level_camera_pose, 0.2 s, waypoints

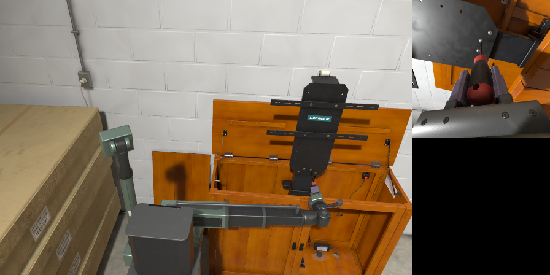R 578 1150 1215, 11 0 99, 41 91 -5, 33. Base. Camera 2097, 0 55 83, 100 0 0
R644787554511500599541591495033 B500500500

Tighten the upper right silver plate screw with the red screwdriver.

R645787553511500599567574493023
